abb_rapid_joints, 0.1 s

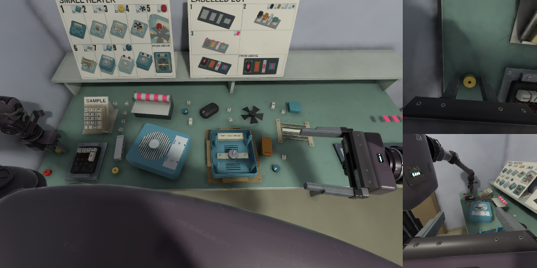R joints -44 68 43 131 -54 54 -139, 310 -165 363, -4 98 -21, 100 6 5, 110. L joints 48 82 -93 55 -49 19 -95, 283 692 16, 0 0 -100, 26 -97 0, 42. Torso joints 808. Base. Camera 119 18 703, 49 12 -86, 24 -97 0
T_ROB_R: MoveAbsJ [-44.3,68.2,42.9,131.4,-53.6,54.3,-138.9], vmax, fine, tool0;
T_ROB_R: g_MoveTo 110.0;
T_ROB_L: MoveAbsJ [48.5,82.0,-93.0,54.5,-49.2,19.3,-95.1], vmax, fine, tool0;
T_ROB_L: g_MoveTo 42.2;
Set_torso [808.1];
Set_base [0.0,0.0,0.0];

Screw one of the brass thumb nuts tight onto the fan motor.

T_ROB_L: MoveAbsJ [48.2,81.6,-93.0,53.9,-48.8,19.5,-95.1], vmax, fine, tool0;
